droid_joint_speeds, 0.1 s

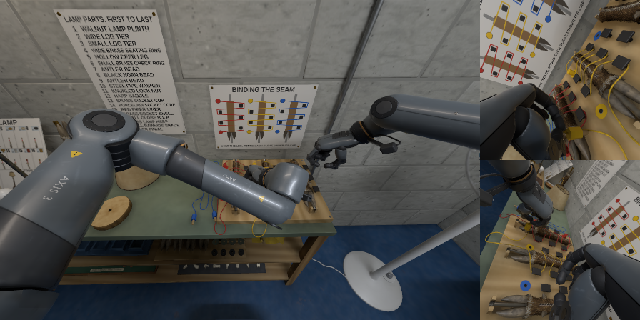R joints 100 97 -97 113 131 -52 -41, 531 -271 924, 0 0 -100, 45 90 0, 4, tips 18 32 107, 25 60 109, 6 44 75, -13 40 67. L joints 98 29 -95 116 57 -102 103, 490 -36 852, 7 42 -91, -99 -3 -9, 0, tips 15 -40 107, 24 -50 109, 6 -45 63, -14 -43 56. Torso joints 518. Base. Head 0 40. Camera 135 -1 1282, 77 0 -64, 0 -100 0

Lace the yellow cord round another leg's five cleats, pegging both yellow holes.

[0.05, 0.02, 0.04, -0.01, 0.03, -0.08, 0.02, 0.96, 0.000, 0.000, 0.000, 0.000, 0.000, 0.000, 0.000, 0.000, 0.000, 0.000, 0.000, 0.000, 0.16, 0.28, -0.09, 0.35, 0.04, 0.12, 0.02, 1.00, 0.000, 0.000, 0.000, 0.000, 0.000, 0.000, 0.000, 0.000, 0.000, 0.000, 0.000, 0.000, -0.036, 0.000, 0.000, 0.00, 0.00, 0.00]
